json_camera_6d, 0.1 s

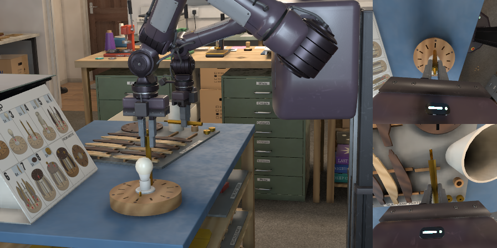R -3 -4 2202, 4 97 24, 43 -23 87, 14. L -98 47 1600, 4 97 24, 96 3 -26, 13. Base. Camera 574, -4 -97 -24
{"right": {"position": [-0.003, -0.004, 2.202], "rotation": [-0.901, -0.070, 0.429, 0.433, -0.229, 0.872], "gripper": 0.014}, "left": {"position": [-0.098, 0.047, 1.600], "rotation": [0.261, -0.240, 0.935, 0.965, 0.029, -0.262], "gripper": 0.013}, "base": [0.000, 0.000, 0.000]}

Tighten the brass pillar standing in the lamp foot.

{"right": {"position": [-0.002, -0.005, 2.202], "rotation": [-0.901, -0.070, 0.429, 0.433, -0.229, 0.872], "gripper": 0.000}, "left": {"position": [-0.098, 0.047, 1.599], "rotation": [0.690, -0.197, 0.696, 0.723, 0.138, -0.677], "gripper": 0.008}, "base": [0.000, 0.000, 0.000]}
